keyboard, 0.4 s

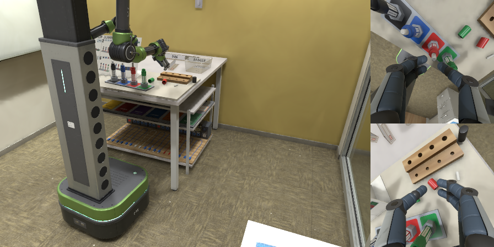R -133 536 1906, 25 80 55, 71 24 -67, 20, tips 0 -19 146, 12 18 147, -12 18 147. L -339 484 1887, 0 100 0, 99 0 13, 20, tips 0 19 145, 12 -18 147, -12 -18 147. Base. Camera 1437, 1 45 89, 100 -2 0

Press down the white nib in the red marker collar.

R> d49 f40 s5 k15 q1 j5
